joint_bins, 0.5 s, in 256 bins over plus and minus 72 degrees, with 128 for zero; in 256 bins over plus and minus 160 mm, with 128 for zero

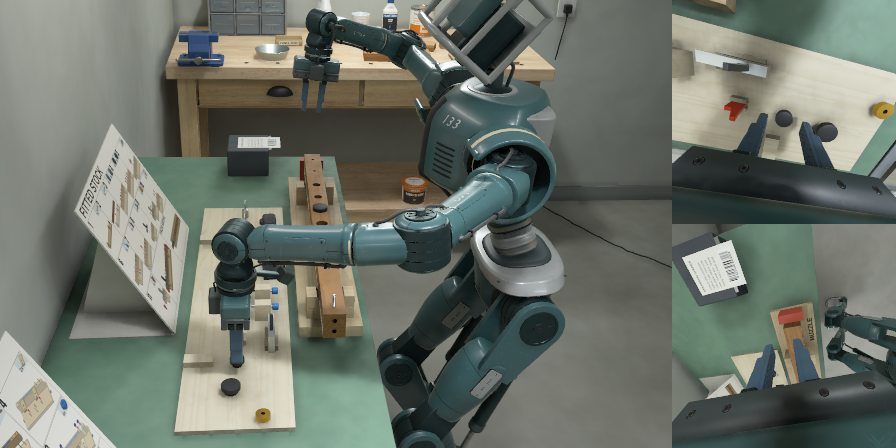R joints 115 81 -91 114 -76 102 -54, 372 -370 1082, 11 7 -99, -99 0 -11, 26. L joints 93 53 -101 73 -86 81 19, 542 386 911, 1 0 -100, 0 100 0, 45. Torso joints 379. Base. Camera 489 1491 1733, -9 -88 -47, -100 8 3

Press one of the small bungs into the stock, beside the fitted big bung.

128 128 128 128 128 128 128 61 125 128 128 128 127 125 128 104 128 128 128 128
